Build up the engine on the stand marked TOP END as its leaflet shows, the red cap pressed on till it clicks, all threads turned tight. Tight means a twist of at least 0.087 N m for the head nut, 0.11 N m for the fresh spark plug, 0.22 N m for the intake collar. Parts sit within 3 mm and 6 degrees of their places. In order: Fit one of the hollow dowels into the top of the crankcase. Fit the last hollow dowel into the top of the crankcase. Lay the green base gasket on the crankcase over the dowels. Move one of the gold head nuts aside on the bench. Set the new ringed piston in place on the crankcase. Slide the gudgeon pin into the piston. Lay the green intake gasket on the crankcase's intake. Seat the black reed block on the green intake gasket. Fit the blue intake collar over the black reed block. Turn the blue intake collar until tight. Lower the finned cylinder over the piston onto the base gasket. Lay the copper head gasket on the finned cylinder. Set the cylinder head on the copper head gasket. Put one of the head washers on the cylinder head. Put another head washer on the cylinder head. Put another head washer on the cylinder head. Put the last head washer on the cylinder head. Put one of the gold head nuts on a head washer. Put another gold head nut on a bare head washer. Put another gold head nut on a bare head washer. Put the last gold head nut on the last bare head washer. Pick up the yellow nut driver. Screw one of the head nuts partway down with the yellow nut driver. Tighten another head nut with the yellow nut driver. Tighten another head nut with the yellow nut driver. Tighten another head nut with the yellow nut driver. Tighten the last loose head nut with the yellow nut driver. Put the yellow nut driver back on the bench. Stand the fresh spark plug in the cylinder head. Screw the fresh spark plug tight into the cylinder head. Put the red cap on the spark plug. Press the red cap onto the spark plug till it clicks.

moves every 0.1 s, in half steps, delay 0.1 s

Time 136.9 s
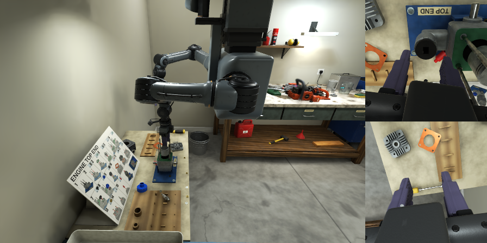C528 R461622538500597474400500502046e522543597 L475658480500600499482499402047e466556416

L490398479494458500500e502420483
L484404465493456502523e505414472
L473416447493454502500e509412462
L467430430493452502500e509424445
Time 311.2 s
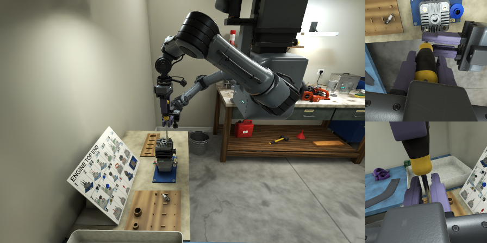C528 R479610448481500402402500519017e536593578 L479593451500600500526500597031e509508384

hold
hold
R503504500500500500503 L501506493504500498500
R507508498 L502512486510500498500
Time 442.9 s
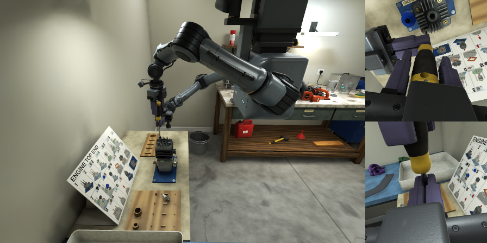C528 R467618462481500402402500519006e537591579 L468601465500600500455500411044e505513402

L500498500500390500500e500500503
L500500500500390500500e499502501
L500500500500390500500e500500500
L500500500500390500500e501498499
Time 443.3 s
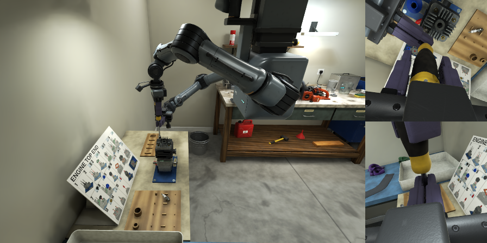C528 R467618462481500402402500519006e537591579 L468601465500600500536500407044e505514402

L500500500500390500500e500500500
L500500500500390500500e501498501
L500500500500390500500e501498501
L500500500500390500500e500500500
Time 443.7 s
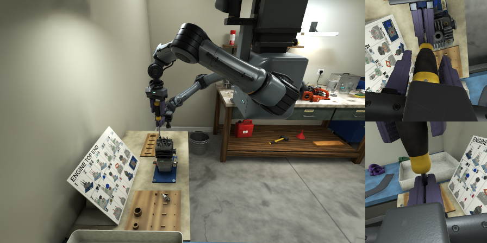C528 R467618462481500402402500519006e537591579 L468601465500600500593500464044e505514402

L500500500500390500500e501498501
L500500500500388500500e500502500
L501500501500388500500e500500500
L500500500500390500500e500500497
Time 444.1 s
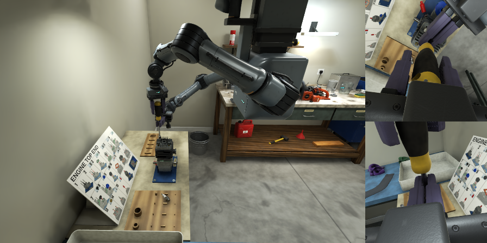C528 R467618462481500402402500519006e537591579 L468601465500600500589500546044e505514402

L500500500500390500500e499502499
L500502500501390501500
L500500500501402501500e490518493
L500500500500424500500
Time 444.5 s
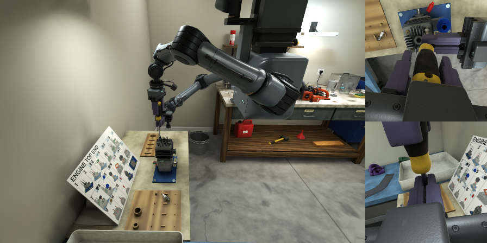C528 R467618462481500402402500519006e537591579 L468601465499600500527500596044e504515401

L500498500500452500495e491518497
L499500499500480500500
L500500500500496500495
L500500500
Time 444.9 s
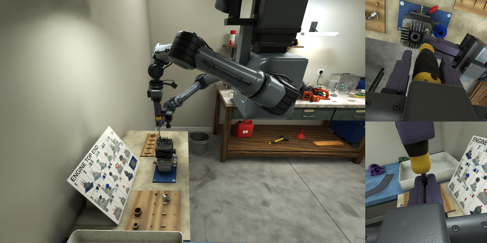C528 R467618462481500402402500519006e537591579 L468601465500600500497500600044e502518400

hold
L500500500500500500495
hold
L500500500500500500495
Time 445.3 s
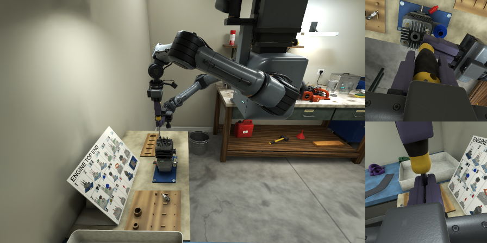C528 R467618462481500402402500519007e537591579 L468601465499600500497500600034e502518400

hold
L500500500500500500495
L500500500500512500500e504490501
L500500500500534500504e511476505
L500500500500564500500
